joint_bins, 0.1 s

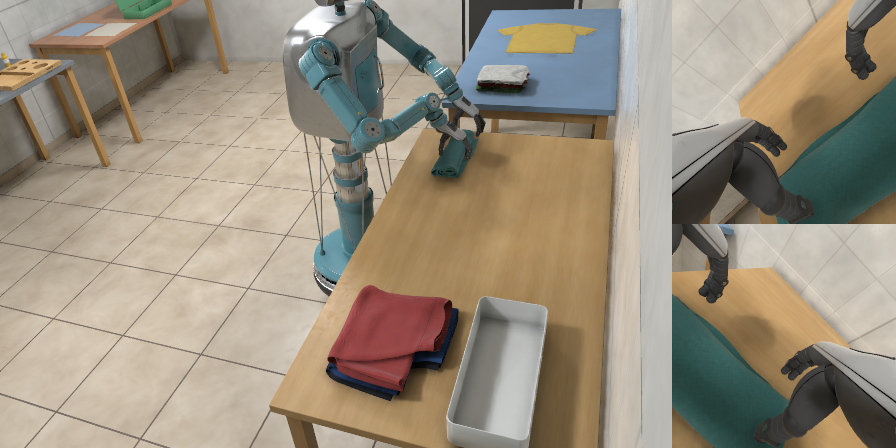R joints 47 25 -69 101 20 -82 67, 464 -81 869, -10 0 -99, 99 1 -10, 75, tips 15 2 125, 21 92 125, 4 92 125. L joints 41 26 -61 102 17 -82 60, 469 106 868, -10 0 -100, -100 0 10, 75, tips 15 -2 124, 21 -92 125, 4 -92 126. Torso joints 373. Base. Camera 933 -1927 1971, -39 71 -58, 91 39 -13

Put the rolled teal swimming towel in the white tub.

125 130 126 135 120 126 133 201 128 128 128 128 128 128 128 128 128 127 131 124 135 122 128 134 201 128 128 128 128 128 128 128 128 128 129 128 128 128
